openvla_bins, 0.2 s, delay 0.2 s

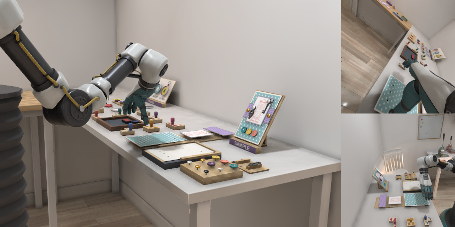R -115 24 1322, -2 98 21, -48 -19 86, 96, tips 15 -36 107, 21 130 107, 4 130 108, -13 130 105, -31 125 83. Base. Camera 379, 1 -98 -20

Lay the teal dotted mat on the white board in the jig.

128 128 128 128 128 128 255 128 128 128 128 128 128 128 128 128 128 128 128 128 128 128 128 128 128
